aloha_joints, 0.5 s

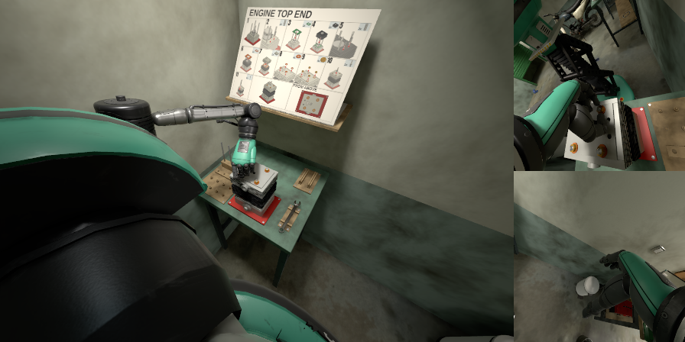R joints 18 72 28 112 77 -103 14, 378 -440 493, 0 0 -100, 100 0 0, 96, tips 15 -12 123, 21 106 124, 4 106 125, -13 107 122, -28 104 102. L joints 59 72 -71 87 108 -104 -134, 339 394 186, 1 -1 -100, 86 51 0, 9, tips 17 -29 106, 18 -64 107, 7 -43 70, -10 -40 62, -22 -39 56. Torso joints 406. Base. Head 43 45. Camera 64 55 642, 51 48 -71, 68 -73 -1
[1.028, 1.253, -1.240, 1.525, 1.876, -1.820, -2.341, 0.10, 0.017, -0.029, 0.106, 0.018, -0.064, 0.107, 0.007, -0.043, 0.070, -0.010, -0.040, 0.062, -0.022, -0.039, 0.056, 0.317, 1.263, 0.489, 1.963, 1.349, -1.801, 0.242, 1.00, 0.015, -0.012, 0.123, 0.021, 0.106, 0.124, 0.004, 0.106, 0.125, -0.013, 0.107, 0.122, -0.028, 0.104, 0.102, 0.406, 0.000, 0.000, 0.000, 0.751, 0.784]

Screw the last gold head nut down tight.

[0.891, 1.480, -1.187, 1.624, 2.153, -1.374, -1.830, 0.10, 0.017, -0.029, 0.106, 0.018, -0.064, 0.107, 0.006, -0.043, 0.074, -0.010, -0.040, 0.065, -0.021, -0.039, 0.058, 0.316, 1.262, 0.490, 1.963, 1.348, -1.802, 0.241, 1.00, 0.015, -0.012, 0.123, 0.021, 0.106, 0.124, 0.004, 0.106, 0.125, -0.013, 0.107, 0.122, -0.028, 0.104, 0.102, 0.406, 0.000, 0.000, 0.000, 0.751, 0.784]
